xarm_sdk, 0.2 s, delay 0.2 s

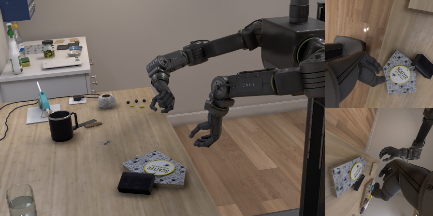R 568 21 168, 62 54 -58, -66 75 0, 10, tips 15 24 90, 15 55 91, 5 37 62, -8 34 56, -18 33 50. L 485 203 135, 72 -45 -54, 46 -28 84, 15, tips 13 -25 104, 17 -53 105, 3 -53 105, -10 -53 103, -23 -55 92. Camera 794 1388 728, -16 -92 -37, -98 19 -5
right.set_servo_cartesian([568.3, 21.4, 167.9, -179.9, 54.8, -138.9])
right.set_gripper_position(101)
right.move_thumb(14.6, 23.8, 90.1)
right.move_index(14.5, 55.1, 91.2)
right.move_middle(5.4, 36.8, 61.9)
right.move_ring(-8.1, 34.2, 55.6)
right.move_little(-17.6, 33.2, 49.7)
left.set_servo_cartesian([485.4, 202.7, 135.3, 122.5, 0.1, 58.1])
left.set_gripper_position(156)
left.move_thumb(12.7, -25.4, 104.3)
left.move_index(17.3, -52.7, 105.2)
left.move_middle(3.3, -52.9, 105.2)
left.move_ring(-10.1, -53.2, 102.5)
left.move_little(-23.5, -55.1, 92.1)

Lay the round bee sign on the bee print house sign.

right.set_servo_cartesian([568.3, 21.2, 167.9, -180.0, 54.8, -139.0])
right.set_gripper_position(102)
right.move_thumb(14.6, 23.6, 90.1)
right.move_index(14.8, 54.7, 91.2)
right.move_middle(5.4, 36.9, 62.1)
right.move_ring(-8.1, 34.2, 55.1)
right.move_little(-17.9, 33.2, 49.5)
left.set_servo_cartesian([484.5, 203.5, 138.1, 122.0, 0.2, 58.1])
left.set_gripper_position(154)
left.move_thumb(12.8, -25.6, 104.3)
left.move_index(17.3, -52.6, 105.2)
left.move_middle(3.3, -53.3, 105.1)
left.move_ring(-10.1, -53.1, 102.5)
left.move_little(-23.4, -55.1, 92.1)
